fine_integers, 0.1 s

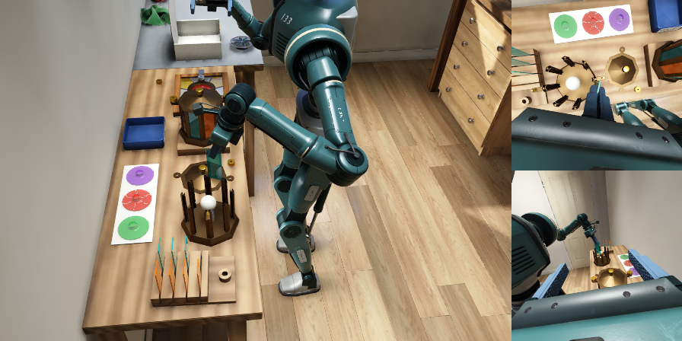R 347 -159 388, 3 100 -7, 100 -3 8, 110. L 344 372 225, 36 -14 -92, -34 -94 0, 2. Base. Camera 286 1304 1033, -4 -73 -69, -100 6 0
34691,-15944,38761,-12460,-13040,-12510,11000,34389,37244,22479,29644,-5260,5954,217,0,0,0

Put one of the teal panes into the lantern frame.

34692,-15952,38757,-12460,-13040,-12511,11000,34323,37314,19948,29650,-5266,5958,395,-17,15,0
